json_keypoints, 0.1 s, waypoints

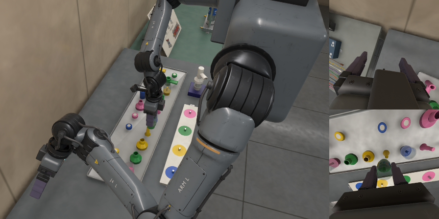R 299 -159 115, 0 0 -100, -2 -100 0, 41. L 502 298 222, 33 35 -88, 16 -94 -31, 94. Base. Camera 101 701 1010, 12 -72 -68, -96 -25 9
{"right": {"points": [299.2, -159.1, 234.5, 299.8, -128.9, 114.5, 298.9, -189.8, 114.6]}, "left": {"points": [462.5, 256.7, 327.0, 511.3, 244.8, 204.0, 493.1, 351.6, 239.3]}, "base": [0.0, 0.0, 0.000]}

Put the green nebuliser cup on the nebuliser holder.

{"right": {"points": [217.0, -205.0, 222.8, 218.1, -179.9, 102.8, 215.7, -230.8, 102.9]}, "left": {"points": [462.1, 256.0, 326.3, 510.8, 244.3, 203.3, 492.5, 351.1, 238.7]}, "base": [-0.4, 0.4, 0.000]}
